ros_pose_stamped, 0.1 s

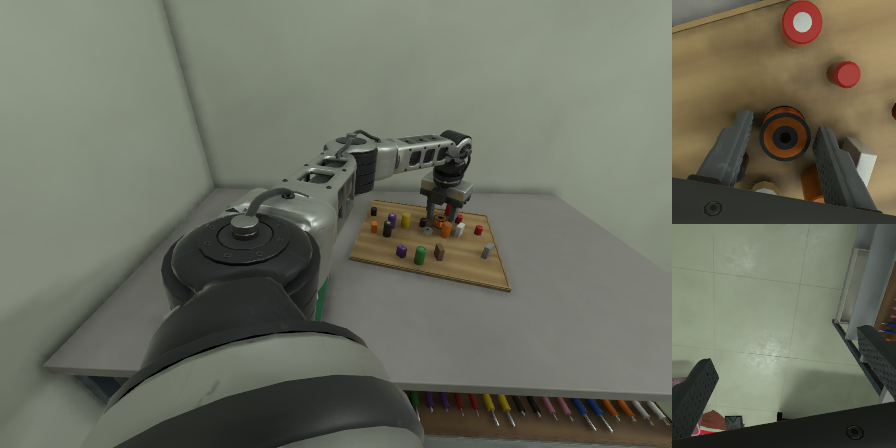R 353 -196 374, 0 0 -100, 0 100 0, 110. L 525 570 29, 16 8 -98, 45 -89 0, 49. Base. Head 72 33. Camera 68 85 410, 26 79 -55, 95 -31 0
right_pose: {position: {x: 0.3526, y: -0.1962, z: 0.3742}, orientation: {x: 0.000, y: 1.000, z: 0.000, w: 0.000}}
right_gripper: {position: 0.1100}
left_pose: {position: {x: 0.5249, y: 0.5702, z: 0.0294}, orientation: {x: -0.969, y: -0.230, z: -0.087, w: 0.022}}
left_gripper: {position: 0.0486}
base: {forward: 0.0000, left: 0.0000, turn_left: 0.000}
head: {pan: 1.256, tilt: 0.582}

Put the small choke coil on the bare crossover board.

left_gripper: {position: 0.0086}
